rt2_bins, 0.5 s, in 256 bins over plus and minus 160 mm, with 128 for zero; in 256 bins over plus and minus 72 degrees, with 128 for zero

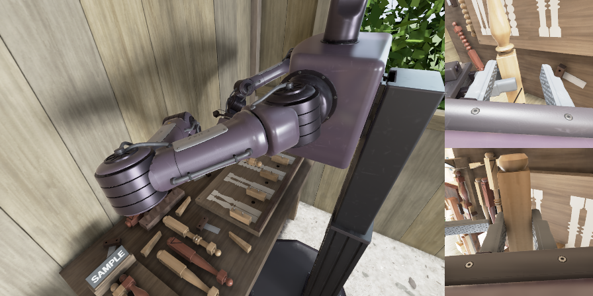R 428 -7 994, 1 71 -70, 0 -70 -71, 29. L 389 50 1023, 0 -65 -76, 27 73 -63, 54. Base. Camera -32 596 1546, 48 -65 -59, -83 -56 -6

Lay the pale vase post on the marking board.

0 128 128 128 128 128 128 255 133 117 132 124 144 145 131 128 128 128
